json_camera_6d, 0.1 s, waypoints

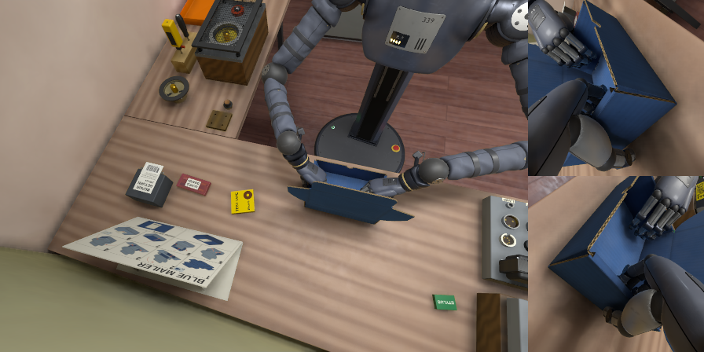R 165 46 941, -7 66 75, 95 27 -15, 19, tips 16 34 123, 21 69 125, 5 68 125, -13 65 121, -28 66 109. L 373 91 912, -5 72 70, 96 23 -17, 56, tips 15 -9 124, 22 -77 124, 4 -84 125, -13 -85 122, -27 -86 109. Base. Camera 929, -11 -39 -91
{"right": {"position": [0.165, 0.046, 0.941], "rotation": [0.307, -0.703, 0.642, 0.949, 0.273, -0.155], "gripper": 0.019, "thumb": [0.016, 0.034, 0.123], "index": [0.021, 0.069, 0.125], "middle": [0.005, 0.068, 0.125], "ring": [-0.013, 0.065, 0.121], "little": [-0.028, 0.066, 0.109]}, "left": {"position": [0.373, 0.091, 0.912], "rotation": [0.281, -0.658, 0.699, 0.958, 0.233, -0.167], "gripper": 0.056, "thumb": [0.015, -0.009, 0.124], "index": [0.022, -0.077, 0.124], "middle": [0.004, -0.084, 0.125], "ring": [-0.013, -0.085, 0.122], "little": [-0.027, -0.086, 0.109]}, "base": [0.000, 0.000, 0.000]}

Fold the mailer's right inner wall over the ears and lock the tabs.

{"right": {"position": [0.165, 0.049, 0.942], "rotation": [0.308, -0.705, 0.639, 0.948, 0.280, -0.148], "gripper": 0.000, "thumb": [0.018, 0.065, 0.109], "index": [0.021, 0.049, 0.119], "middle": [0.005, 0.058, 0.122], "ring": [-0.012, 0.064, 0.120], "little": [-0.028, 0.064, 0.109]}, "left": {"position": [0.382, 0.100, 0.925], "rotation": [0.298, -0.652, 0.697, 0.954, 0.210, -0.212], "gripper": 0.041, "thumb": [0.015, -0.010, 0.125], "index": [0.023, -0.067, 0.124], "middle": [0.004, -0.084, 0.125], "ring": [-0.013, -0.085, 0.122], "little": [-0.027, -0.087, 0.109]}, "base": [0.000, 0.000, 0.000]}
